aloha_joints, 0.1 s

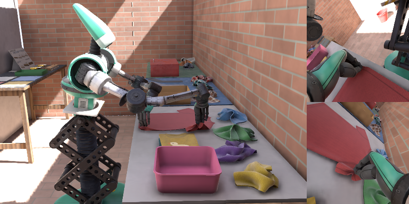R joints 69 25 -40 53 83 -86 -71, 620 -172 58, 0 1 -100, 9 100 1, 0, tips 13 44 124, 21 50 126, 2 51 125, -12 47 122, -28 49 109. L joints 62 19 -73 103 87 -70 -47, 316 -116 32, -5 -7 -100, 50 86 -9, 0, tips 14 -47 123, 22 -50 126, 4 -45 125, -12 -47 122, -28 -49 109. Torso joints 222. Base. Camera 386 -1720 600, 0 96 -27, 100 0 -2
[1.086, 0.334, -1.278, 1.797, 1.526, -1.223, -0.826, 0.00, 0.014, -0.047, 0.123, 0.022, -0.050, 0.126, 0.004, -0.045, 0.125, -0.012, -0.047, 0.122, -0.028, -0.049, 0.109, 1.200, 0.439, -0.699, 0.926, 1.440, -1.508, -1.242, 0.00, 0.013, 0.044, 0.124, 0.021, 0.050, 0.126, 0.002, 0.051, 0.125, -0.012, 0.047, 0.122, -0.028, 0.049, 0.109, 0.222, 0.000, 0.000, 0.000]

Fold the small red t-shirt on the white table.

[1.057, 0.399, -1.252, 1.875, 1.493, -1.164, -0.733, 0.00, 0.020, -0.079, 0.104, 0.018, -0.028, 0.114, 0.005, -0.036, 0.119, -0.012, -0.047, 0.122, -0.028, -0.049, 0.109, 1.231, 0.431, -0.736, 0.962, 1.441, -1.511, -1.179, 0.00, 0.020, 0.079, 0.103, 0.019, 0.028, 0.115, 0.005, 0.040, 0.119, -0.012, 0.047, 0.122, -0.028, 0.050, 0.109, 0.222, 0.000, 0.000, 0.000]
